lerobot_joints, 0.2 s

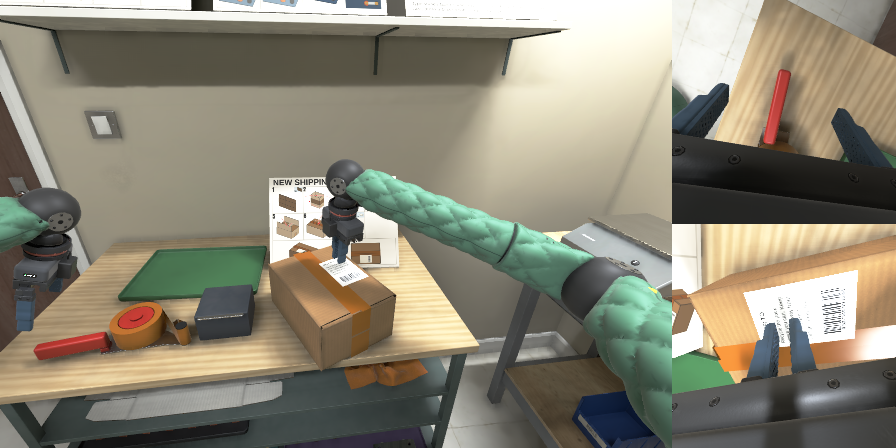R joints 79 25 -71 95 77 -99 -58, 821 9 158, 9 6 -99, -82 -56 -11, 13. L joints 100 79 -99 111 78 -107 -41, 635 610 151, -12 35 -93, 95 33 0, 110. Torso joints 602. Base. Camera 155 7 573, 90 1 -44, 2 -100 0
{"right_j1.pos": 79.1, "right_j2.pos": 25.1, "right_j3.pos": -70.9, "right_j4.pos": 95.0, "right_j5.pos": 77.1, "right_j6.pos": -99.2, "right_j7.pos": -58.2, "right_grip.pos": 12, "left_j1.pos": 100.1, "left_j2.pos": 79.1, "left_j3.pos": -99.0, "left_j4.pos": 111.4, "left_j5.pos": 77.6, "left_j6.pos": -106.7, "left_j7.pos": -41.0, "left_grip.pos": 100, "t1.pos": 602.2, "forward.pos": 0.0, "left.pos": 0.0, "turn_left.pos": 0.0}

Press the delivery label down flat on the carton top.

{"right_j1.pos": 80.0, "right_j2.pos": 21.8, "right_j3.pos": -73.2, "right_j4.pos": 88.5, "right_j5.pos": 79.7, "right_j6.pos": -101.9, "right_j7.pos": -60.3, "right_grip.pos": 12, "left_j1.pos": 100.1, "left_j2.pos": 79.1, "left_j3.pos": -99.0, "left_j4.pos": 111.4, "left_j5.pos": 77.6, "left_j6.pos": -106.7, "left_j7.pos": -40.9, "left_grip.pos": 100, "t1.pos": 602.6, "forward.pos": 0.0, "left.pos": 0.0, "turn_left.pos": 0.0}
